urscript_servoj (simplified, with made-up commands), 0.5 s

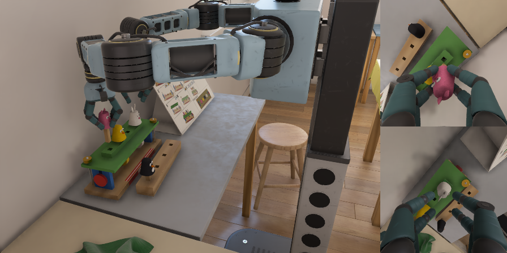R joints 89 2 -89 71 -96 85 24, 509 65 226, 11 4 -99, -71 -70 -10, 31, tips 19 -24 131, 19 24 131, -19 24 131, -19 -24 131. L joints 94 47 -99 92 -88 83 89, 516 227 208, 0 0 -100, 71 71 0, 13, tips 20 13 128, 19 -16 130, -19 -17 130, -19 17 130. Torso joints 726. Base. Camera -39 902 631, 34 -81 -47, -93 -37 -3
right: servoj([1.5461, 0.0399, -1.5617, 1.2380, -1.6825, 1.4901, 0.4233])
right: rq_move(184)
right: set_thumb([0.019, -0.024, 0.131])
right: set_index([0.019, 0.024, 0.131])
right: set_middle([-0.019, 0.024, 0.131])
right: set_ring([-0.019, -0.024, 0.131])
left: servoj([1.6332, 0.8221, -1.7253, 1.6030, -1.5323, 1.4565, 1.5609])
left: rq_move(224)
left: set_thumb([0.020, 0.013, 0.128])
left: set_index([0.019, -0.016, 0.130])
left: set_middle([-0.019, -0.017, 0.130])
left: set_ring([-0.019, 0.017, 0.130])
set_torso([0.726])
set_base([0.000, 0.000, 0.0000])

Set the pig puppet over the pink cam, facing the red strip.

right: set_thumb([0.019, -0.023, 0.131])
right: set_index([0.019, 0.023, 0.131])
left: servoj([1.6278, 0.8597, -1.7768, 1.6352, -1.5418, 1.4020, 1.5395])
left: rq_move(255)
left: set_thumb([0.018, -0.014, 0.112])
left: set_index([0.021, 0.029, 0.092])
left: set_middle([-0.017, 0.029, 0.091])
left: set_ring([-0.017, -0.030, 0.089])
